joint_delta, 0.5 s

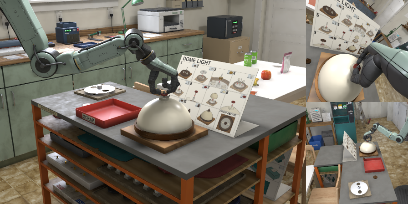R joints 20 16 95 10 -75 -15, 654 -156 174, 0 0 -100, 100 -9 0, 10, tips 23 35 128, 24 75 131, 8 53 78, -14 50 70. Torso joints 836. Base. Camera 147 -1456 606, 32 90 -31, 94 -33 -1

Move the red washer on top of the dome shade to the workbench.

R556520489502493497490t499510496i502486494m500501498r500501497 B500500500
